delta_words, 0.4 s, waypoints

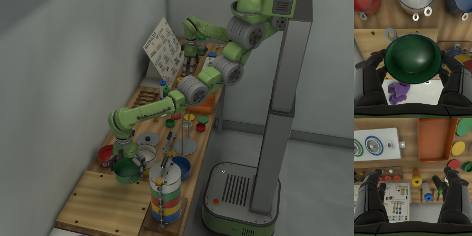R 69 1035 1697, 0 100 0, -28 0 -96, 126, tips 18 -74 147, 18 74 147, -18 74 147, -18 -74 147. L -204 1065 987, 0 100 0, 96 0 -27, 105, tips 19 61 147, 18 -60 147, -18 -60 147, -18 61 147. Base. Camera 1224, 0 63 77, 100 1 0

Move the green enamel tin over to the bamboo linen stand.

R right 2 tipaway 0 L right 2 up 2 tipaway 0 close 15t500491501i500515502m500515502r500484502 B541514515
